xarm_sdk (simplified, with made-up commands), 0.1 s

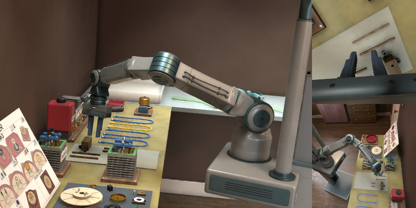R 673 66 925, 1 15 -99, 99 -12 -1, 28. Base. Camera -163 1778 1533, 31 -92 -24, -94 -34 8
arm.set_servo_cartesian([672.7, 65.9, 924.7, -179.3, -8.7, 83.1])
arm.set_gripper_position(215)
base.move(0.0, 0.0, 0.0)

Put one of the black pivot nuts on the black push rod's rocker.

arm.set_servo_cartesian([696.6, 51.2, 911.1, -179.5, -5.5, 92.2])
base.move(0.1, 0.0, 0.0)
